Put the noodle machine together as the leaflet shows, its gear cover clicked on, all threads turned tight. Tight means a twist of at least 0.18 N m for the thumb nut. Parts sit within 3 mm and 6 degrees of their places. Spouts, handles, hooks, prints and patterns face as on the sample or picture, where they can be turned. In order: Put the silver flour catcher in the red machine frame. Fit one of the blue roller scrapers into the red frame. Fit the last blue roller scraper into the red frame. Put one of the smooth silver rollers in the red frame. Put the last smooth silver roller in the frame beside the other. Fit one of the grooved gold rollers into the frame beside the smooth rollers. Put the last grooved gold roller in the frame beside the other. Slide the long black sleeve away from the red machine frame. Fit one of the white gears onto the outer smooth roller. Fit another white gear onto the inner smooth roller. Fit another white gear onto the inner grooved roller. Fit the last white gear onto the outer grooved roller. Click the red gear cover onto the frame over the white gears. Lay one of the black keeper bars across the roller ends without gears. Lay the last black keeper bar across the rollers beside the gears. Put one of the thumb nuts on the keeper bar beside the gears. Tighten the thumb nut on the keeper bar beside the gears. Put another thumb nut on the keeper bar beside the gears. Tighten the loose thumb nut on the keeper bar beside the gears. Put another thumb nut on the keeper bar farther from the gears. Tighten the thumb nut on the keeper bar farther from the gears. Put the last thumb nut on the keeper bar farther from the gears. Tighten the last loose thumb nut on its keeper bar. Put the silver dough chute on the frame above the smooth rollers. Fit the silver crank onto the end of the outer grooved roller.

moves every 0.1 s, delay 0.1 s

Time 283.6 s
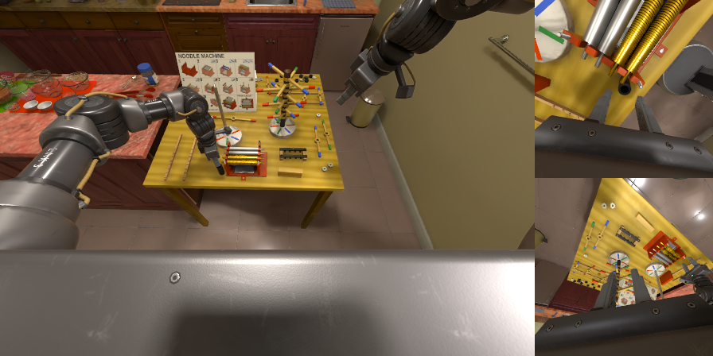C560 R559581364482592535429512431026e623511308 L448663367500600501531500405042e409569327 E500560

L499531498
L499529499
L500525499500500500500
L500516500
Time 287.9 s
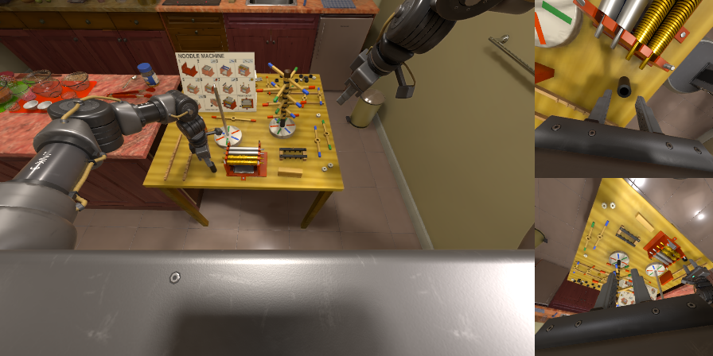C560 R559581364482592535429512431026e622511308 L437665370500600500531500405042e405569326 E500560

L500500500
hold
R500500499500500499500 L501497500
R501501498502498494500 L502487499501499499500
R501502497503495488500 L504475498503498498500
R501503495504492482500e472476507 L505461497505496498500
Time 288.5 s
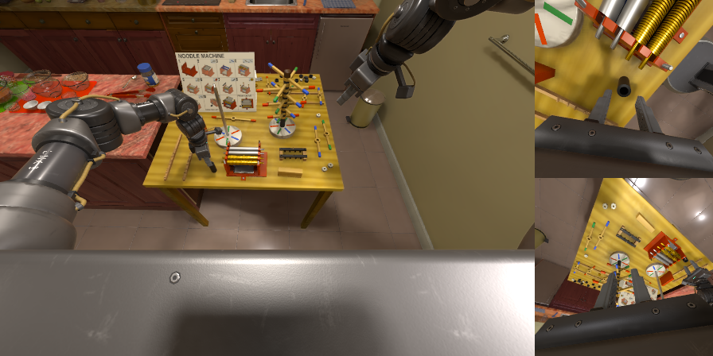C560 R559581364486592536431516430026e620509309 L438662370501600501532501405042e402567325 E500560

R500503492504491477500e460465506 L505451497506495497500
R501502492504490475500e452462505 L506443497507495496500e476464494
R502502492502491476500e449467505 L507441496507495495500e478460494
R503502494501492479500e452472503 L509440496506495495500e482455494
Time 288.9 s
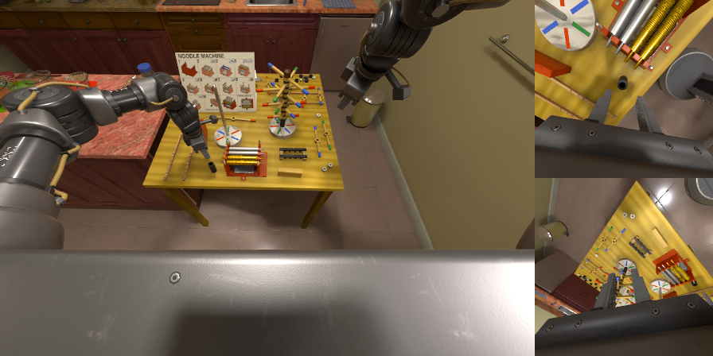C560 R560582361508591540448538424026e604496311 L440643369505599510538508408042e393554323 E500560

R504503494500494482500 L510441496506495495500e484457492
R503502496500495485500 L510440496506495496500e486454491
R502501496500496488500 L509440496506495496500e488459490
L509440496506495495500e491458489
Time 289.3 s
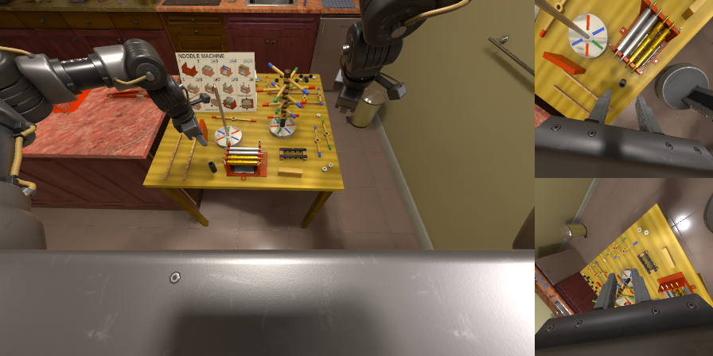C560 R561583359526587541464548420026e590491313 L443620367510598520545513412042e388537320 E500560

L508442496506495495500e491460487
L508444497506495495500e493460486
L508447497506495496500e496460486
L507454497505496496500e497467487
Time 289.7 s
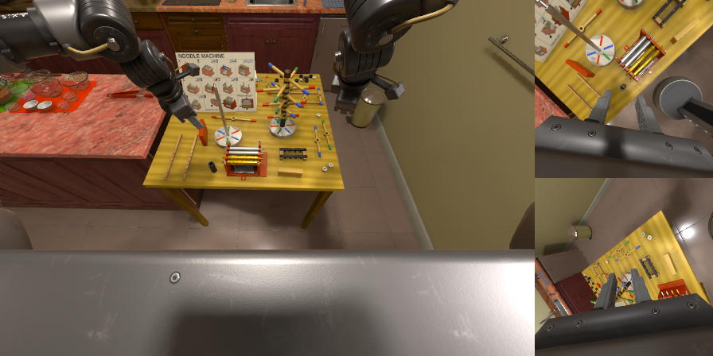C560 R561583359529586542467550420026e589491313 L447597366515595529552517416042e385522315 E500560

L505461498504497496500e497474488
L504470498503498497500e497484491
L503477499502498498500
L502487499501499499500
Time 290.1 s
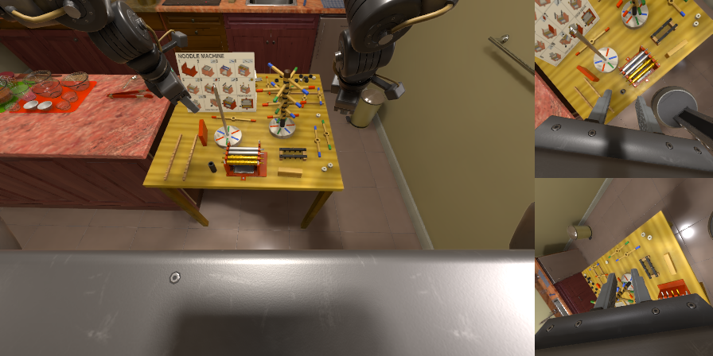C560 R561583359529586542467550420026e588491313 L448584365518592534556519419042e384515311 E500560

hold
hold
hold
hold
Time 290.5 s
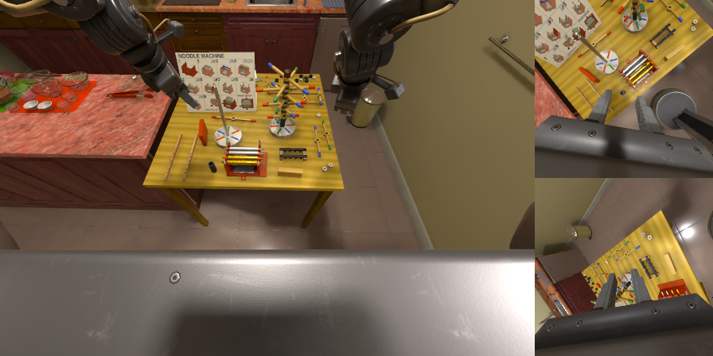C560 R561583359529586542467550420026e589491313 L449581365518592535557519420042e384513310 E500560

B500500499
B501500494
B502500488
B503500480
B504500474
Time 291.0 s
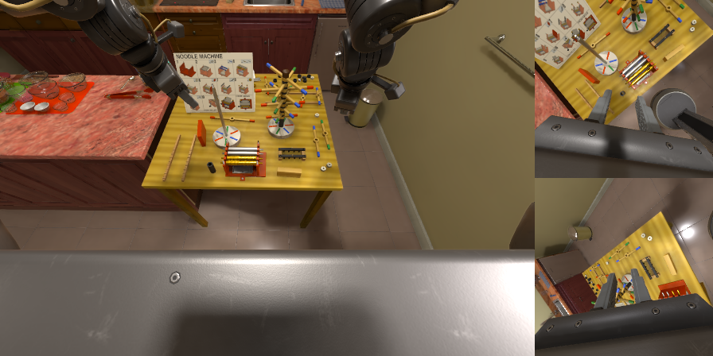C560 R561583359529586542467550420026e589491314 L449581365518592535557519420042e384513311 E500560

R502501500 L502500501 B505500468
L502500501 B506500462
B506500456
R501500500 B507500450
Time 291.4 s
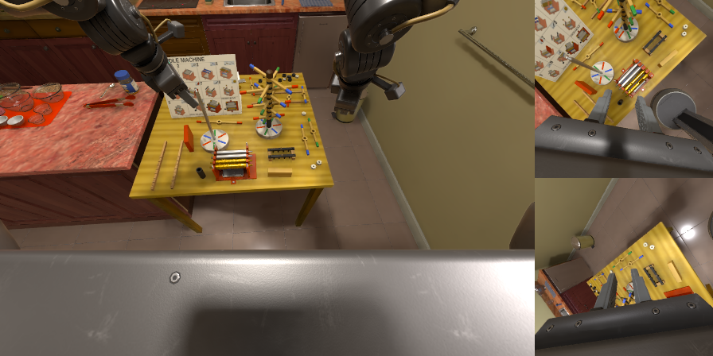C560 R561583359529586542467550420026e589491313 L449581365518592535557519420042e384513311 E500560

B508500445
B509499440
R502500500 L502500500 B510499434
B511499430
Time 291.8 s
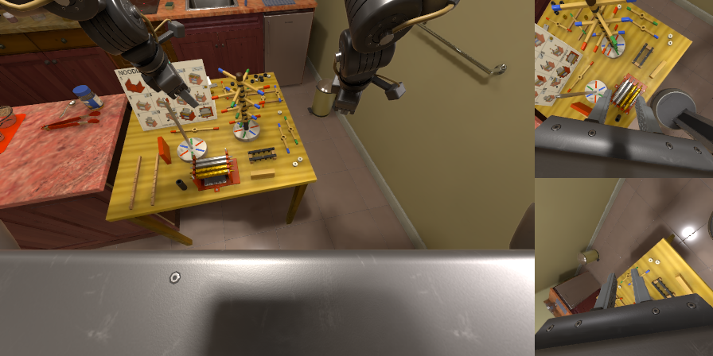C560 R561583359529586542467550420026e591491312 L449581365518592535557519420042e387513314 E500560

B511499426
B512499423
B512499421
B512499418
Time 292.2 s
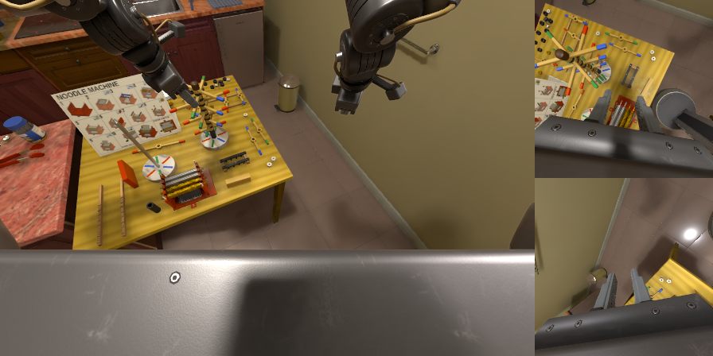C560 R561583359529586542467550420026e592491311 L449581365518592535556519420042e387513315 E500560

L500499500 B513499414
R501500499 B513499413
B513499411
B513499410
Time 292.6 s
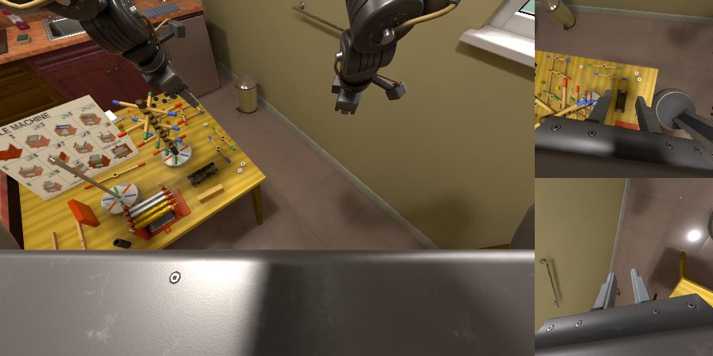C560 R561583359529586542467550420026e592491311 L449581365518592535557519420042e388513315 E500560

B514499411
B514499411
B513499411
L500500499 B513499411
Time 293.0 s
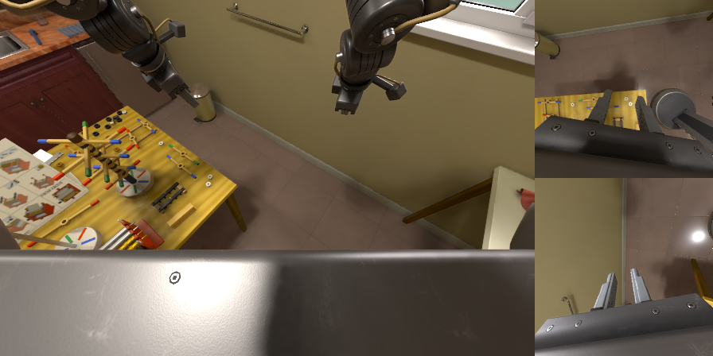C560 R561583359529586542467550420026e589491313 L449581365518592535557519420042e384513311 E500560

B513499415
B513499415
B512499419
B512499421
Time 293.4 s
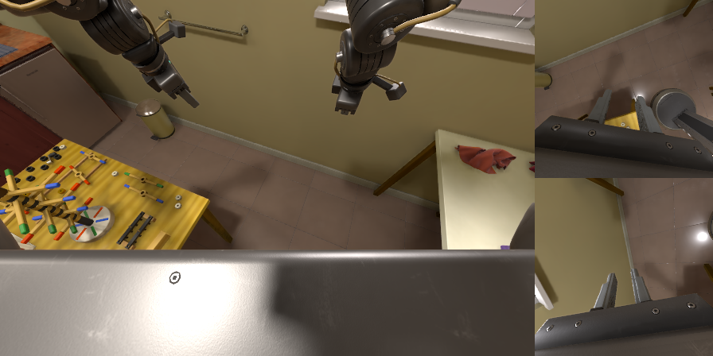C560 R561584359529586542467550420026e592491311 L449581365518592535557519420042e387513315 E500560

B511499425
B511499429
B510499434
R499499499 B510499437
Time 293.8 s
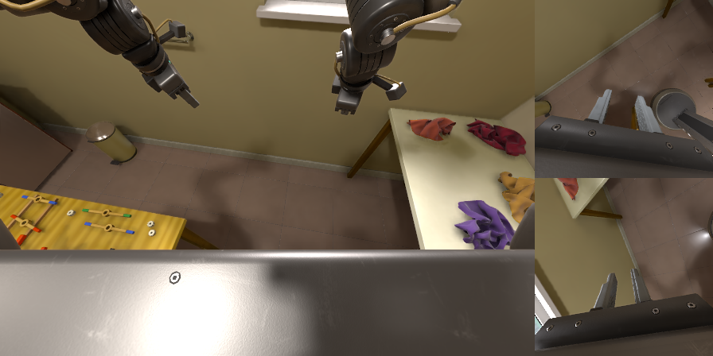C560 R561584359529586542467550420026e589491313 L449581365518592535557519420042e384513311 E500560

B508499442
B508499449
L499499499 B507499455
R499499499 B506499460
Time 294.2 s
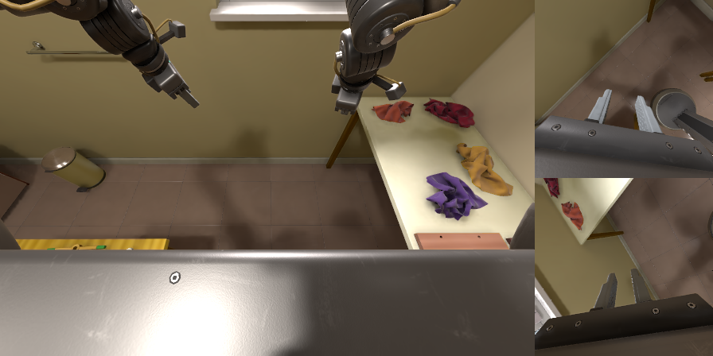C560 R561583359528586542467550420026e590491312 L449581365518592535557519420042e385513313 E500560

L498500499 B505499465
B504499472
R499500500 L499500499 B503499478
B502499485
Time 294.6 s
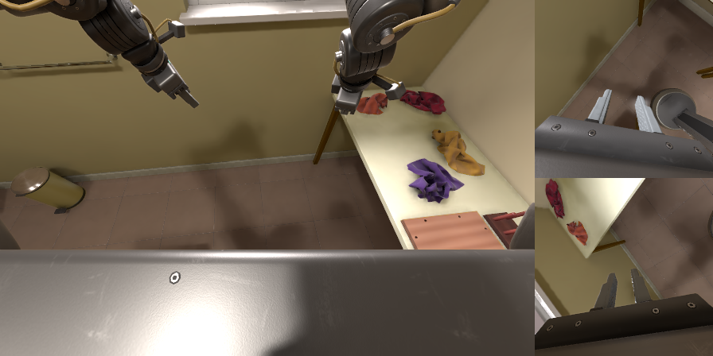C560 R561583359529586542467550420026e589491313 L449581365518592535557519420042e385513312 E500560

R498500500 L498499499 B501499492
B501499498
B503499502
B506499507
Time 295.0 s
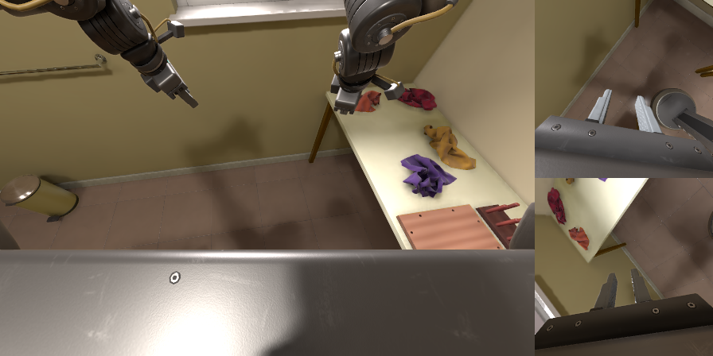C560 R561583359529586542467550420026e588491314 L449581365518592535557519420042e384513311 E500560

B510499512
B514500517
B518500522
L499501501 B522500527
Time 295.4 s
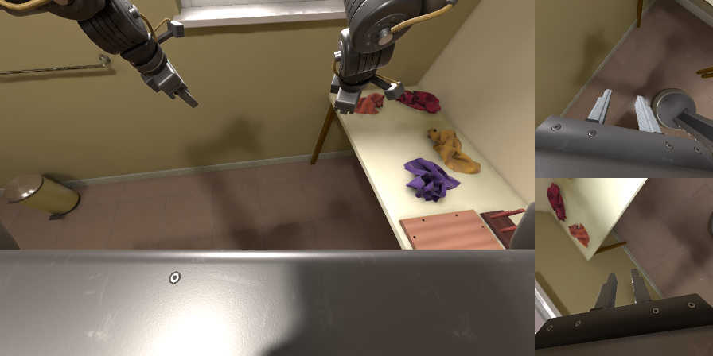C560 R561583359529586542467550420026e588491314 L449580365518592535557520420042e384514311 E500560

R498500501 B525500530
B529500535
B532501540
B535501544
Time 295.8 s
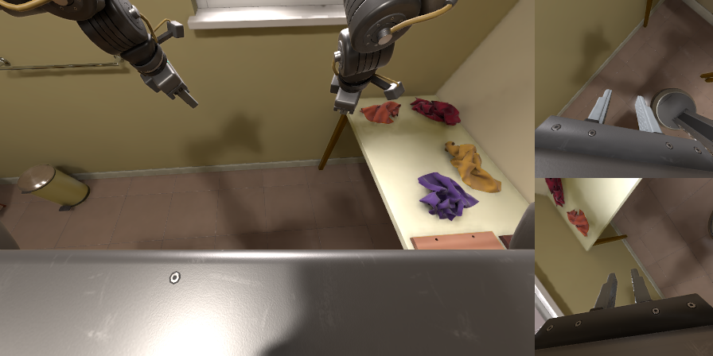C560 R561583359529586542467550420026e588491314 L449581365518592535557519420042e384514311 E500560

R499500501 L499501501 B539502548
B542502550
B546503554
B549503556
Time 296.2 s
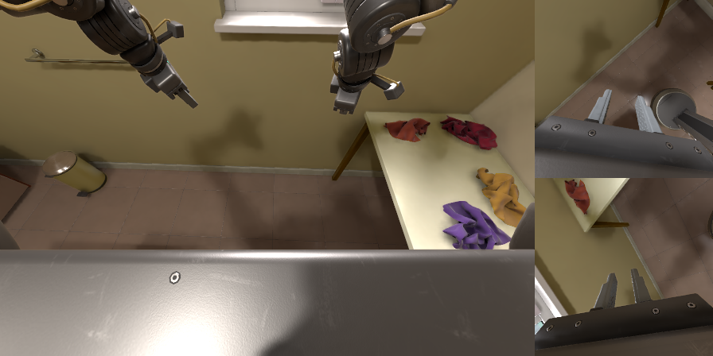C560 R560583359529586542467550420026e586491318 L448581365518592535557519420042e382514311 E500560

B552504559
B554504560
R499500501500499499500 B556504561
L498500500 B559504562
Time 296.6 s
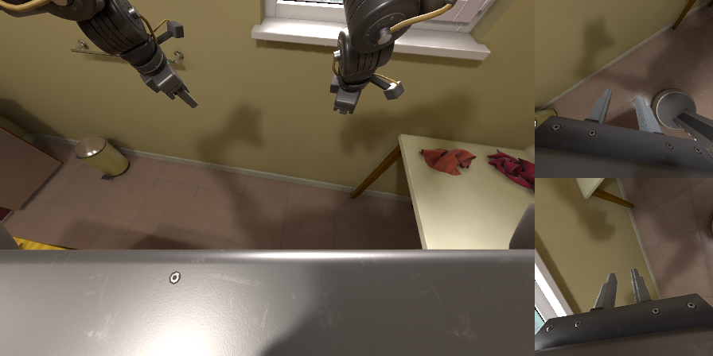C560 R560583359529586542467550420026e586491318 L448581365518592535557519420042e381514311 E500560

B561505565
R498500500 B564505567
B567505569
B567505568
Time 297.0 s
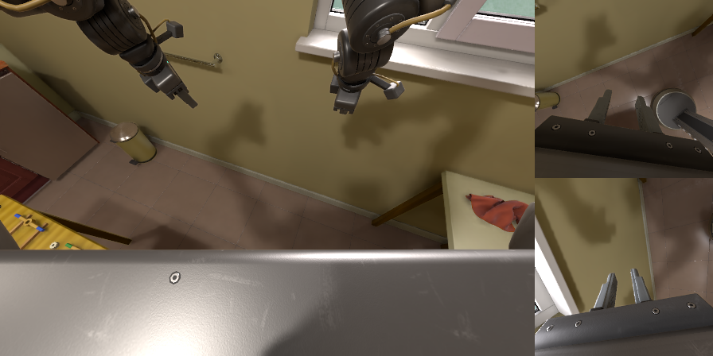C560 R560583359529586542468550419026e585491319 L448581365518592535557520420042e381514311 E500560

B569506571
B571506573
B572506572
L498500499 B573506573
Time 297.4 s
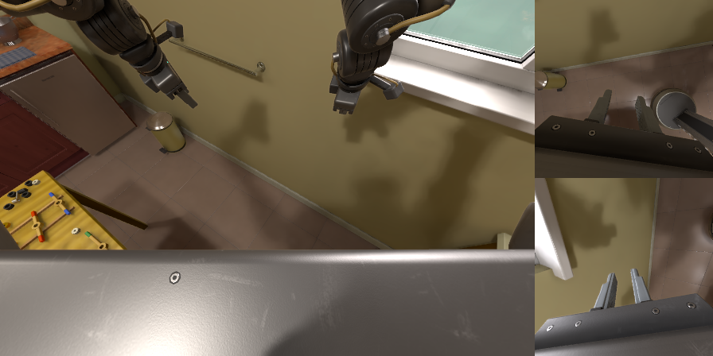C560 R560583359529586542468550419026e585491319 L448581365518592535557519420042e381514311 E500560

B574506575
B575506576
B575506577
B576507578
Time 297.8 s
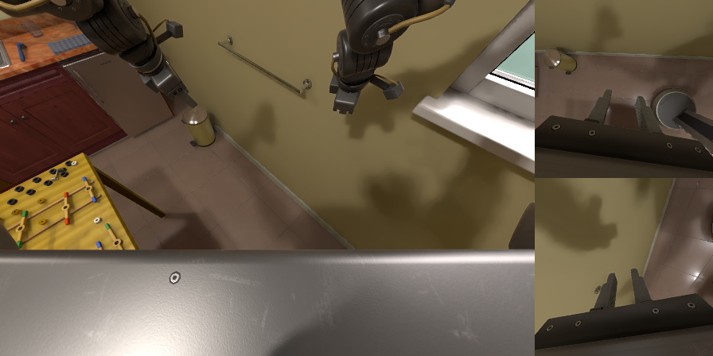C560 R560583359529586542468550419026e584491320 L448581365518592535557519420042e380514310 E500560

B575507578
B576507578
B577506576
B576506575
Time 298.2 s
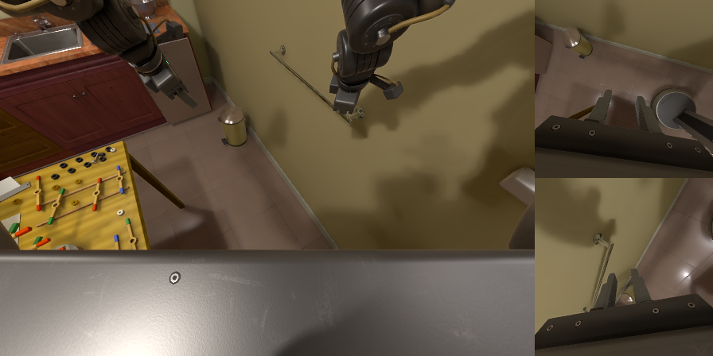C560 R560583359529586542468550419026e585491320 L448581365518592535557519420042e380514311 E500560

B575506575
B574506575
B574506573
R498499498500500500500 B573505572
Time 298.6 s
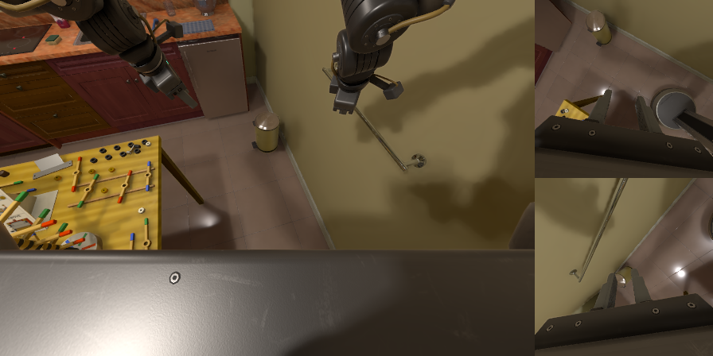C560 R560584359529586542468550419026e584491319 L448581365518592535557519420042e380514310 E500560

B572505571
B571505570
B569505569
R499499499 B567504566
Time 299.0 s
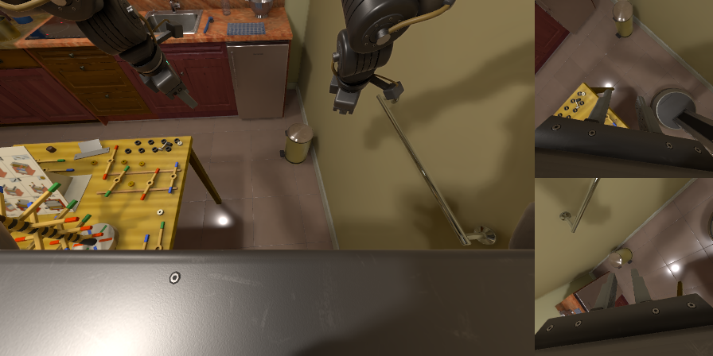C560 R560584359529586542468549419026e585491319 L448581365518592535557519420042e381514310 E500560

B565504564
B562504562
B562503561
B559503557
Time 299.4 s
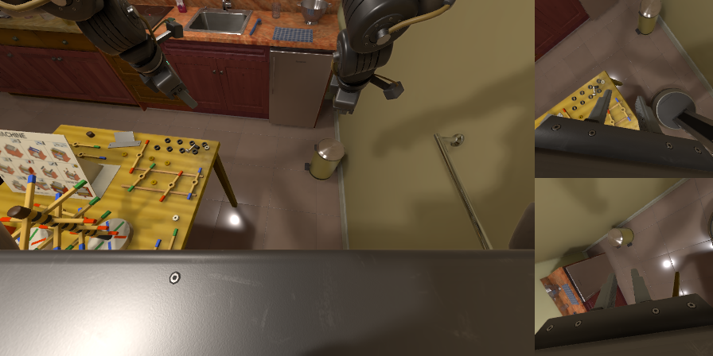C560 R560583359529586542468550419026e586491318 L448581365518592535557519420042e381514311 E500560

B556503555
B554503555
L500499498 B552502551
B549502548
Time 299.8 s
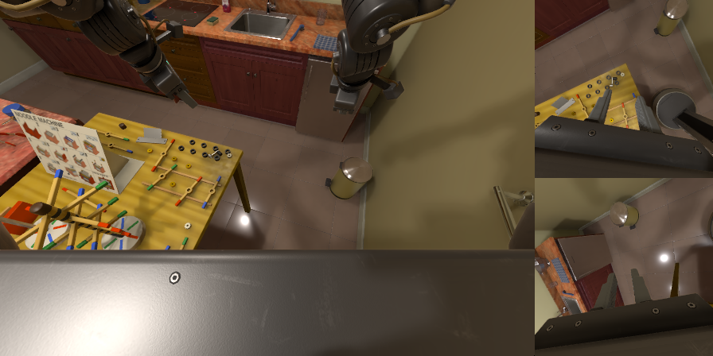C560 R560584359529586542468550419026e586491317 L448581365518592535557519420042e381514310 E500560

R500499499 L500500499 B545502545
B543502543
B539501538
B536501535
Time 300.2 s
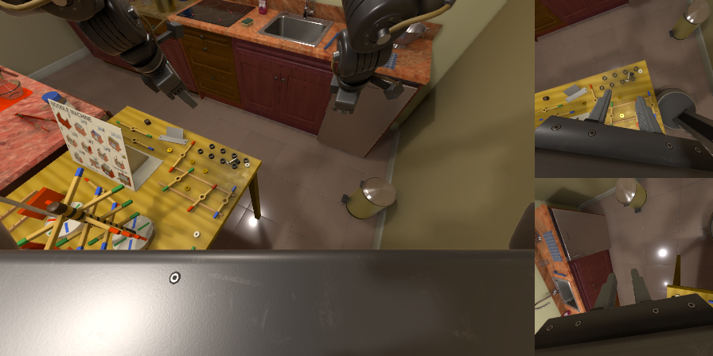C560 R560583359529586542468550419026e587491316 L448581365518592535557519420042e382514310 E500560

L501499499 B532501532
R501499498 B529501530
B526500525
B523500521
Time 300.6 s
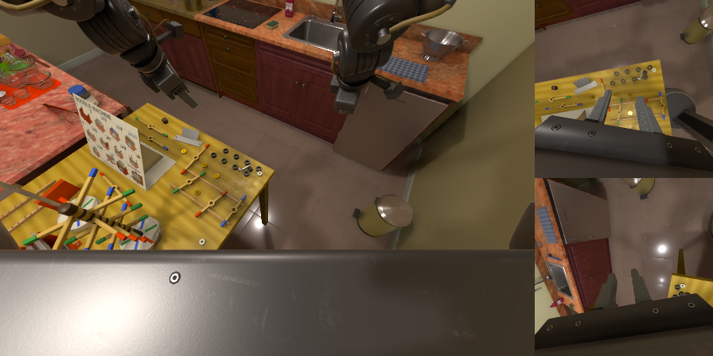C560 R561583359529586542468550419026e588491315 L449581365518592535557519420042e383514310 E500560

B519500518
B514500516
R501500498 L501499499 B511500513
L501499498 B508500510
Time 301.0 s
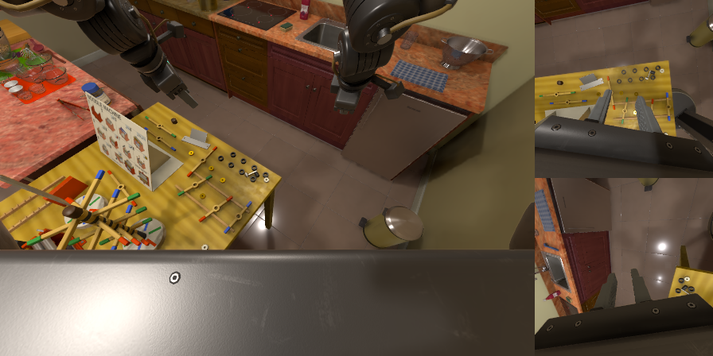C560 R561583359529586542468550419026e588491313 L449581365518592535557519420042e383514310 E500560

R500499498500501500500
hold
hold
L502501498500500500496 B500500500
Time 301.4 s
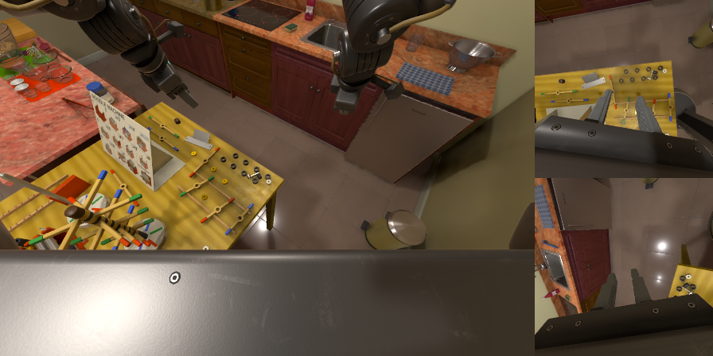C560 R561583359529586541468549419026e588491313 L449581365518592535557519420042e384514310 E500560

L507509497501497499500
L514519496502494498500
L523531493503491497500
L529538491504489497500
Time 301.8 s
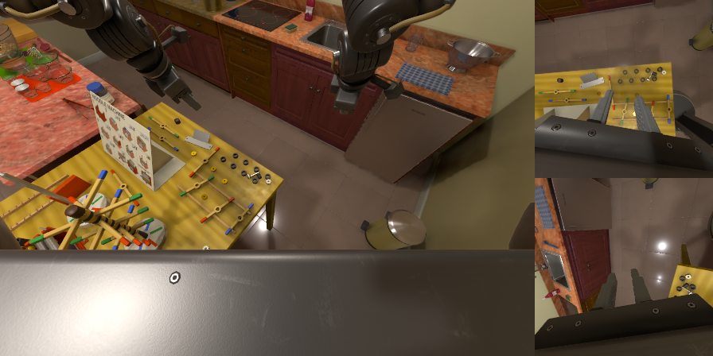C560 R561583359529586541468550419026e588491314 L452585364518591537561520423038e386517314 E500560

L533544489504487496500
L534545489504486496500
L535546488505486495500
L534545488505487495500e544527526
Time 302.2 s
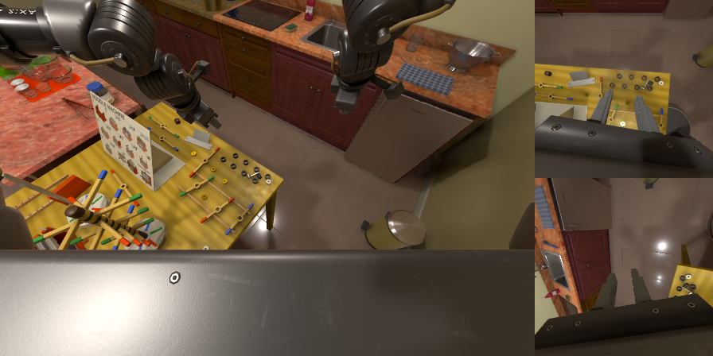C560 R561583359529586541468550419026e588491314 L465602360515588545574520436038e398526324 E500560

L534545488505487494500e547529524
L533545489505487494500e552530522
L535546488505487494500e558529519
L535546488505487493500e563526516
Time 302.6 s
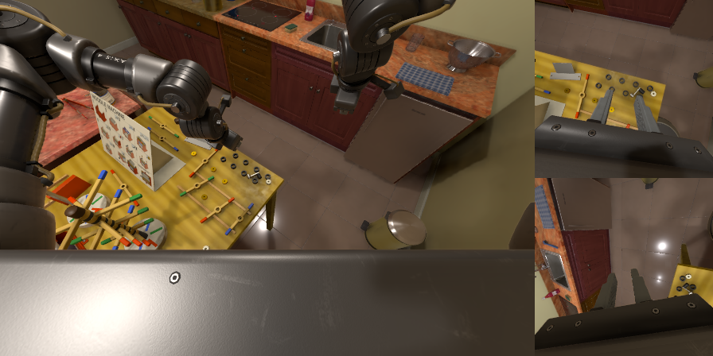C560 R561583359529586541468550419026e588491313 L478620355513584553585518451038e418538332 E500560

L534545489505487493500e561531510
L533546489505487493500e560538505
L532547490505488493500
L531547491506488493500
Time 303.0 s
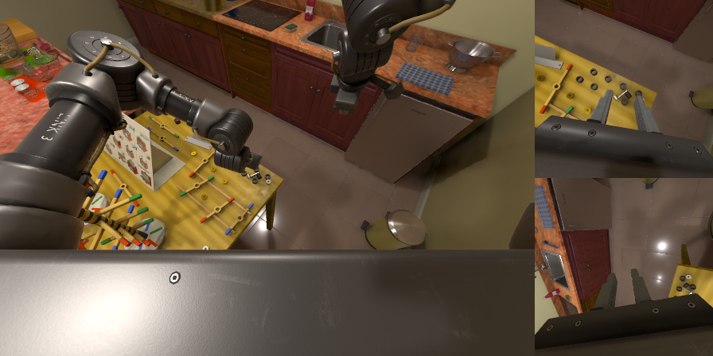C560 R561583359529586541468550419026e588491313 L491638351511579561594512468038e441551334 E500560

L529545492506488493500
L526543494505489493500
L520538497504491494500
L514533500504493495500e511536488
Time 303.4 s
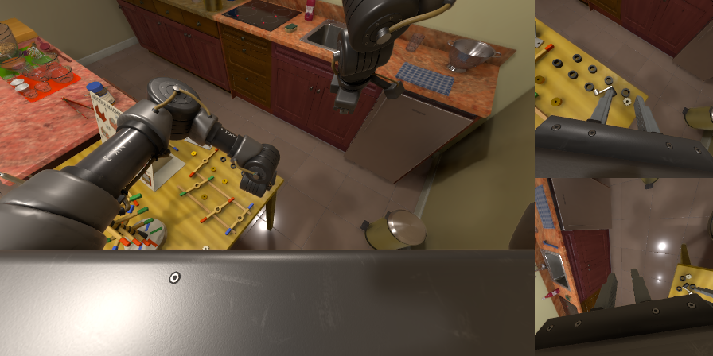C560 R561583359529586541468550419026e588491313 L502655348508573567598505483038e455569330 E500560

L508527502503495496500
L504521503502497497500
L501512503
hold
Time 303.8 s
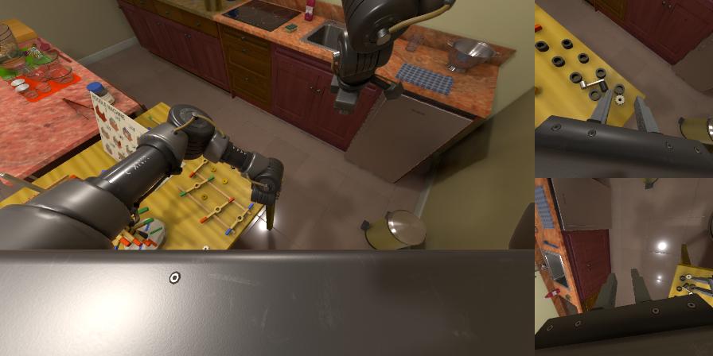C560 R561584359529586541468550419026e588491314 L505666349507571570599501489038e457577327 E500560

L500500500500500500500
hold
L500500500
L500502501500498500500
